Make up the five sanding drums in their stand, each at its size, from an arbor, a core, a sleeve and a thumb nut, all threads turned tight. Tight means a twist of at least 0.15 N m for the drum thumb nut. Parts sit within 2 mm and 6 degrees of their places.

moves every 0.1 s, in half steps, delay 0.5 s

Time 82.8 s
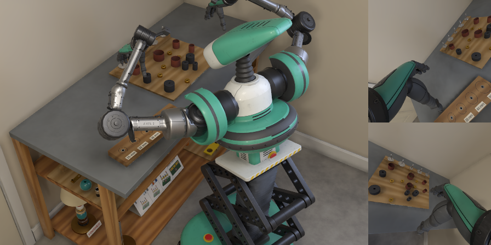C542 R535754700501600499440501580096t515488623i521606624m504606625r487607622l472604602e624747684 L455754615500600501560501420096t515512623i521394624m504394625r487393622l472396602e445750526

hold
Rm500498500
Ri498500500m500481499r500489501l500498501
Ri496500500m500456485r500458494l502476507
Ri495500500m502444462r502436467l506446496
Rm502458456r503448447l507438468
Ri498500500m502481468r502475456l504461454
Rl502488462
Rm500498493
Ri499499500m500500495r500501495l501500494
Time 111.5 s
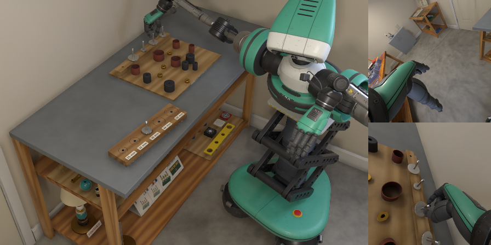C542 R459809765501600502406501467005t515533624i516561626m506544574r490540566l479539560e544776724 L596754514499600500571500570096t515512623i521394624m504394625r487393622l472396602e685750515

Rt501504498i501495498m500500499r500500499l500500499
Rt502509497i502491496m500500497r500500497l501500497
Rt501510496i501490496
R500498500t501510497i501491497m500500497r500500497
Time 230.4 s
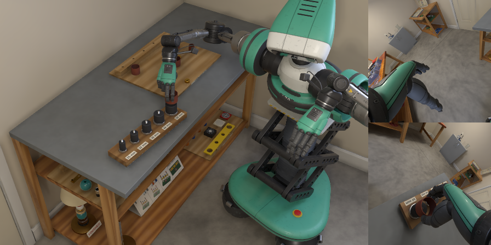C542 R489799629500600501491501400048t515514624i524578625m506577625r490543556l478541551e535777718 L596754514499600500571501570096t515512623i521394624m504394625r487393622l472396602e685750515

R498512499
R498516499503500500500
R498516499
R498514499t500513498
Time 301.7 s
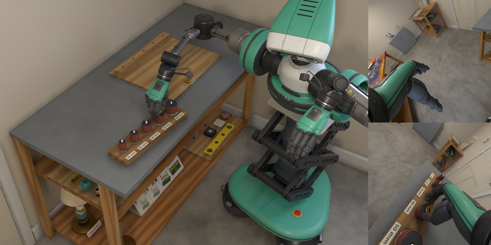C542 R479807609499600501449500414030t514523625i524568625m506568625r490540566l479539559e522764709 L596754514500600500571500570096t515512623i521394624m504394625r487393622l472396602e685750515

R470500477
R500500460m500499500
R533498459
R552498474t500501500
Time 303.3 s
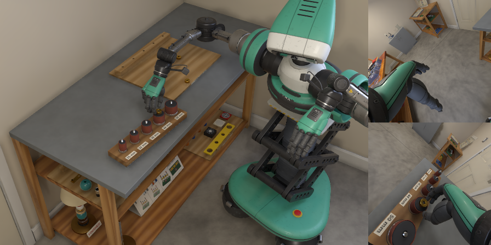C542 R472807616499600501449500414028t515525624i524569626m506568626r490540566l479539559e525769711 L596754514499600500571500570096t515512623i521394624m504394625r487393622l472396602e685750515

R497500540t501501500e524532521
R468500543e518518516
R450500527t500499500e498494499
R449502505m499494498
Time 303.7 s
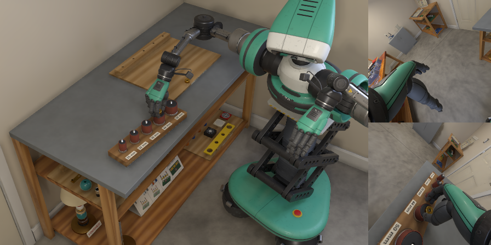C542 R479807609499600501449500414029t514523625i524568625m506568625r490540566l479539559e522765709 L596754514500600500571500570096t515512623i521394624m504394625r487393622l472396602e685750515

R470502477m500497499
R501500458
R533498459
R552498474
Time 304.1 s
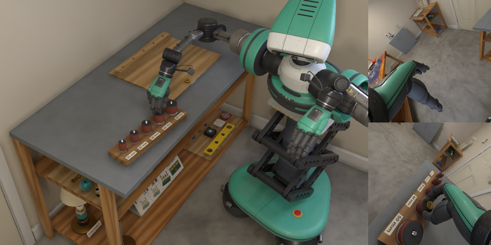C542 R478807616498600500449499414031t515525625i524570626m507573627r490540566l479539559e527770712 L596754513499600500571501570096t515512623i521394624m504394625r487393622l472396602e685750515

R550500500t504504500m500501500
R529500524t503504499
R496500542
R469500542t500501500
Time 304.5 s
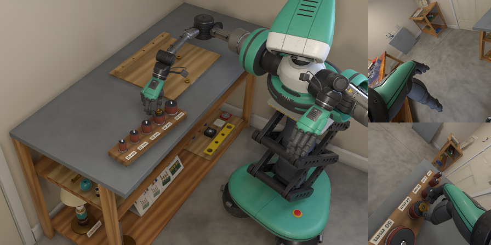C542 R473807611499600501449500414029t513523625i524568625m506568625r490540566l479539559e523765709 L596754514500600500571500570096t515512623i521394624m504394625r487393622l472396602e685750515

R451500526m500498500
R449502505t499500500m499493499
R470502477
R500500460m500499500
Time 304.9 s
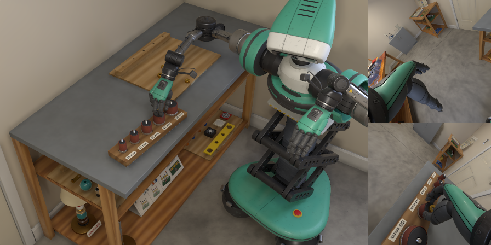C542 R481807612498600501449500414028t515525624i524568625m506569625r490540566l479539559e525768711 L596754514499600500571500570096t515512623i521394624m504394625r487393622l472396602e685750515

R533498459
R549498471t501500500
R540498483
Rt505505500
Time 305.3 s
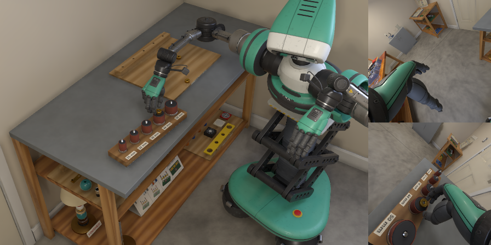C542 R473807616499600501449500414027t515526624i524569626m506568626r490540566l479539559e525769711 L596754514499600500571500570096t515512623i521394624m504394625r487393622l472396602e685750515

Rt501501500
hold
R502500504
R511500516
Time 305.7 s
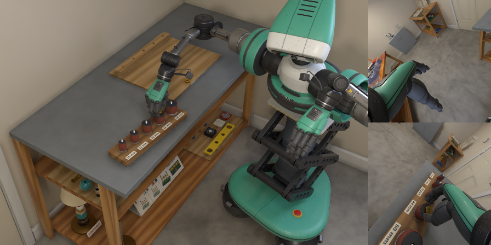C542 R479807609499600501449500414030t513523624i524568625m506568626r490540566l479539559e522764708 L596754514500600500571501570096t515512623i521394624m504394625r487393622l472396602e685750515

R515500531
R496500542
R469500542
R451500526
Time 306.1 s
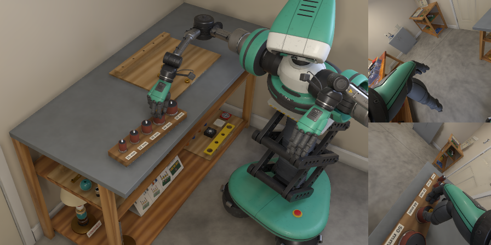C542 R480807608499600501449500414027t515525624i524568625m506568626r490540566l479539559e522765708 L596754514499600500571500570096t515512623i521394624m504394625r487393622l472396602e685750515

R449502505m499493498
R470502477
R500500460m500500499
R533498459m500501500
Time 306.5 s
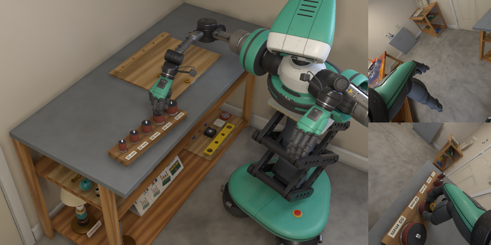C542 R480807614498600500449499414030t515525624i524568625m507573627r490540566l479539559e526770712 L596754514499600500571501570096t515512623i521394624m504394625r487393622l472396602e685750515

R550498473
R548498499t504504500
R532500524t503505500e525532524
R499500542t501501500
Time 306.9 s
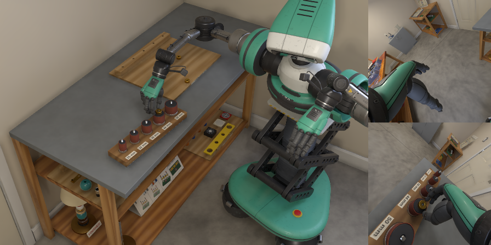C542 R472807613499600501449500414027t515525624i524568625m506567625r490540566l479539559e524767710 L596754514500600500571500570096t515512623i521394624m504394625r487393622l472396602e685750515

R469500545
R449500525
R448502503m499493499
R470502477m499496499
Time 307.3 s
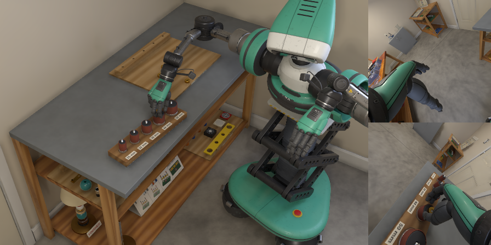C542 R481807610498600501449500414028t515525624i524568625m506568625r490540566l479539559e523766709 L596754514499600500571500570096t515512623i521394624m504394625r487393622l472396602e685750515

R500500460m500499500
R533498459
R552498474
R551500498
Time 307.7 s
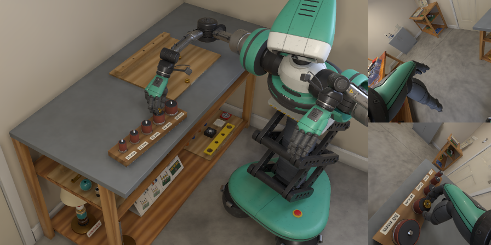C542 R475807616499600501449500414030t515525624i524571626m507570626r490540566l479539559e526770712 L596754514499600500571500570096t515512623i521394624m504394625r487393622l472396602e686750515

R530500523t503505500
R496500542t500502500
R468500543
R451500526t500499500
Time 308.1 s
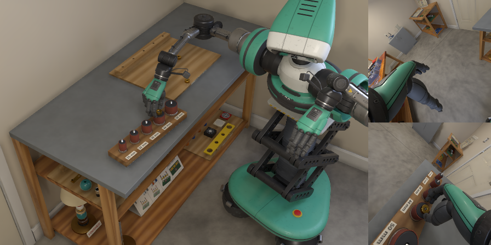C542 R476807610499600501449501414032t511521625i524568625m506568625r490540566l479539559e522764708 L596754514500600500572501570096t515512623i521394624m504394625r487393622l472396602e685750515

R450502503m499493498
R471500478
R500500460m500499500
R531498458m500501500
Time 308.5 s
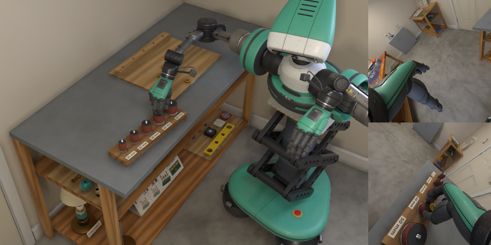C542 R480807614498600500449499414029t515526625i524568625m507573626r490540566l479539559e526770712 L596754514499600500571500570096t515512623i521394624m504394625r487393622l472396602e685750515

R550498473t500501500
R550500500t505505500
R531500525t503505499
R497500540
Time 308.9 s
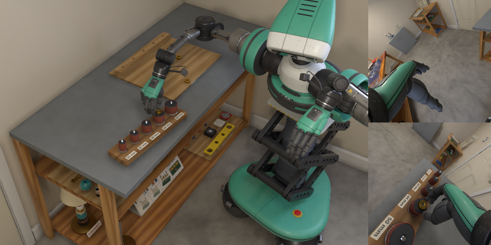C542 R473807614499600501449500414027t515525625i524568625m506567625r490540566l479539559e524767710 L596754514500600500571500570096t515512623i521394624m504394625r487393622l472396602e685750515

R469500542t500500499
R451500526t500499500
R449502505m499493499
R470502477
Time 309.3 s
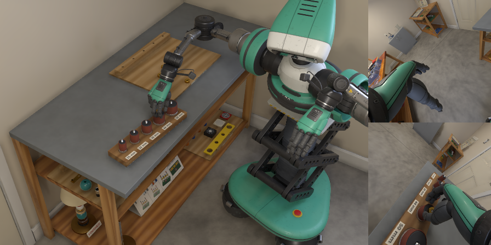C542 R481807610498600501449500414028t515525625i524568625m507569625r490540566l479539559e523766709 L596754514499600500571500570096t515512623i521394624m504394625r487393622l472396602e685750515

R500500460m500499500
R533498459
R552498474m500501500
R550498500t504504500
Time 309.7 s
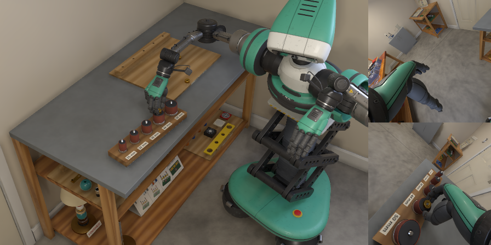C542 R475807616499600501449500414030t515526624i524571626m507570625r490540566l479539559e526771712 L596754514499600500571500570096t515512623i521394624m504394625r487393622l472396602e686750515

R530498523t503504500e523536522
R497500540t500501500e524532521
R468502543
R451500526
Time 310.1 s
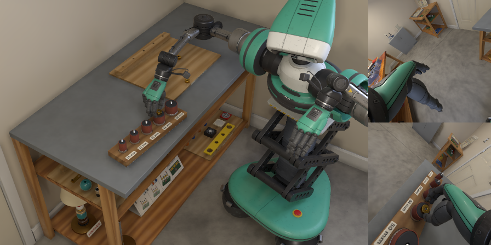C542 R476808610499600501449501414032t511521624i524568625m506568625r490540566l479539559e522764708 L596754514500600500572501570096t515512623i521394624m504394625r487393622l472396602e685750515

R449502505m499493499
R470502477m499496499
R500500460m500499500
R533498459
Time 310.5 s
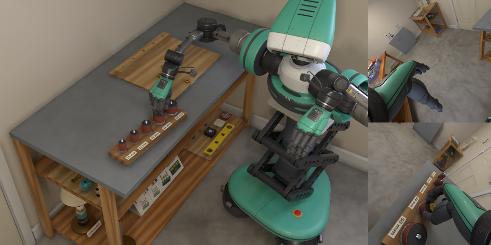C542 R480807614498600500449500414030t515525624i524568625m507573626r490540566l479539559e526770712 L596754514499600500571500570096t515512623i521394624m504394625r487393622l472396602e685750515

R550498473m500501500
R550500500t505504500
R532500524t504504500
R497500540t501501500
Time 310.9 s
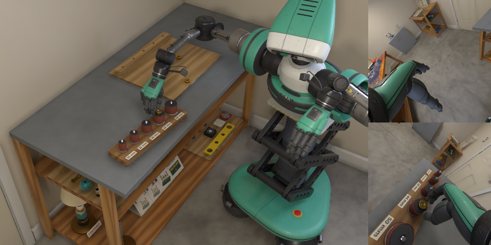C542 R473808613499600501449500414027t515525624i524568625m506568625r490540566l479539559e524767710 L596754514500600500571501570096t515512623i521394624m504394625r487393622l472396602e685750515

R468500543
R451500526
R449500505m499493499
R468500479m500495499
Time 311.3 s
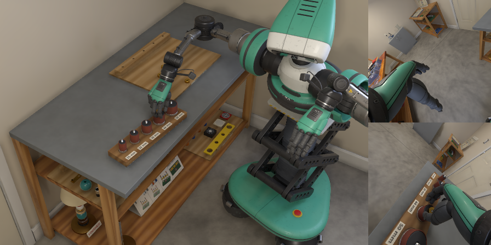C542 R481808610498600501449500414028t515525624i524568625m506568625r490540566l479539559e523766709 L596754514499600500571500570096t515512623i521394624m504394625r487393622l472396602e685750515

R500500460m500499500
R533498459
R550498473m500501500
R548500499t504504500
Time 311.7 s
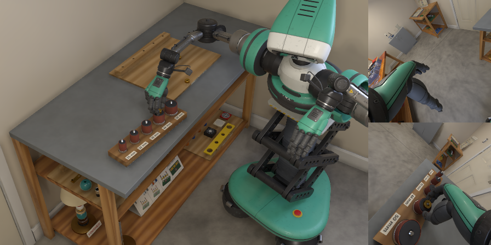C542 R475807616499600501449500414030t515525624i525570626m506570626r490540566l479539559e526771712 L596754513499600500571500570096t515512623i521394624m504394625r487393622l472396602e685750515

R531500525
R498500543
R469500542
R449500525
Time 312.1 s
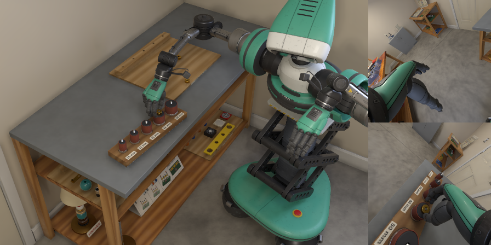C542 R476807610499600501449501414032t511521625i524568625m506568625r490540566l479539559e522764708 L596754514500600500572500570096t515512623i521394624m504394625r487393622l472396602e685750515

R451502506m499493498
R483500490m500495499
R520500477m500499500
R527498480
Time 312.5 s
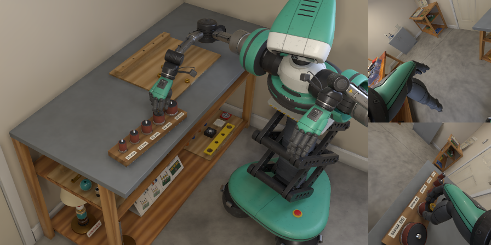C542 R480807614498600500449499414030t515525625i524568625m507573626r490540566l479539559e526771712 L596754514499600500571500570096t515512623i521394624m504394625r487393622l472396602e685750515

R513498492
hold
hold
hold
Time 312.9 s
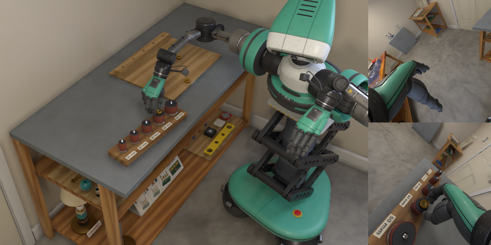C542 R474808615499600501449500414027t515525625i524568625m506568625r490540566l479539559e525769711 L596754514500600500571500570096t515512623i521394624m504394625r487393622l472396602e685750515

hold
hold
R497502500t500506500i500495500m500495500
R494504501501500498500
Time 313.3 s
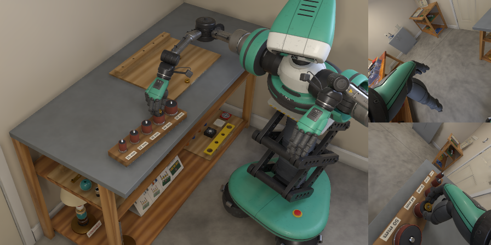C542 R477807613499600501449500414027t515525625i524568625m506568625r490540566l479539559e524768710 L596754514499600500571500570096t515512623i521394624m504394625r487393622l472396602e685750515

Rt500506500i500495500m500495500
R498500499500502500500t500500499i500495500
R500500500500512500500t500500499i500497500m500500499
R500500500500526500500t500512497i499496499m500495498r500500499l500500499
R500500500500536500500t502522493i498493497m500491496r500500497l500500497
R500500500500538500500t503525492i498491496m499490496
